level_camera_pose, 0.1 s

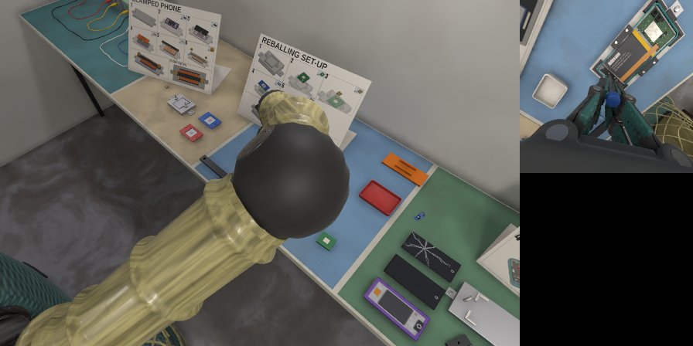R 36 759 577, 1 100 0, -30 0 -95, 8. Base. Camera 856, -1 81 58, 100 1 0
R509690394501600500470500405008 B500500500

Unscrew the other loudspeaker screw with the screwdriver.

R509690393500600500486500401006
